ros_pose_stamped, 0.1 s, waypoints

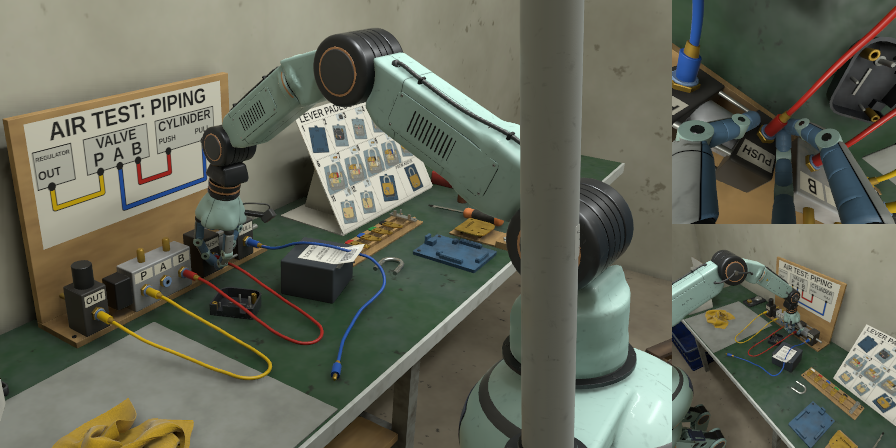R 663 -65 57, 20 0 -98, -16 99 -3, 18, tips 0 -38 144, 10 3 148, -3 1 145. Base. Camera -247 815 676, 53 -75 -40, -81 -58 2
pose: {position: {x: 0.6627, y: -0.0647, z: 0.0574}, orientation: {x: -0.080, y: 0.992, z: -0.008, w: 0.101}}
gripper: {position: 0.0183}
thumb: {thumb_x: 0.0000, thumb_y: -0.0380, thumb_z: 0.1435}
index: {index_x: 0.0095, index_y: 0.0034, index_z: 0.1482}
middle: {middle_x: -0.0032, middle_y: 0.0013, middle_z: 0.1455}
base: {forward: 0.0000, left: 0.0000, turn_left: 0.000}

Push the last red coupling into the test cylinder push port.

pose: {position: {x: 0.6634, y: -0.0661, z: 0.0568}, orientation: {x: -0.083, y: 0.991, z: -0.008, w: 0.102}}
gripper: {position: 0.0234}
thumb: {thumb_x: 0.0000, thumb_y: -0.0403, thumb_z: 0.1449}
index: {index_x: 0.0063, index_y: 0.0047, index_z: 0.1458}
middle: {middle_x: -0.0071, middle_y: 0.0039, middle_z: 0.1470}
base: {forward: -0.0007, left: -0.0003, turn_left: 0.000}
